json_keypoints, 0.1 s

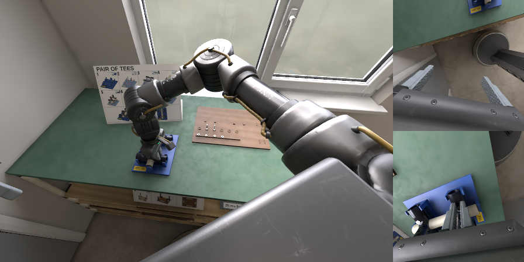R 494 -30 76, 0 0 -100, -76 65 0, 9. L 420 290 333, 0 0 -100, -87 -50 0, 110. Base. Camera 120 -33 654, 57 -27 -77, -43 -90 0
{"right": {"points": [494.2, -30.3, 196.3, 505.4, -40.0, 76.3, 483.1, -20.9, 76.3]}, "left": {"points": [420.1, 290.7, 453.3, 364.1, 257.9, 333.2, 476.8, 322.8, 333.3]}, "base": [0.0, 0.0, 0.000]}

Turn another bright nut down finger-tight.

{"right": {"points": [492.7, -29.3, 196.1, 504.6, -48.1, 76.2, 480.5, -10.9, 76.1]}, "left": {"points": [419.9, 290.7, 453.6, 364.0, 257.9, 333.5, 476.6, 322.8, 333.7]}}
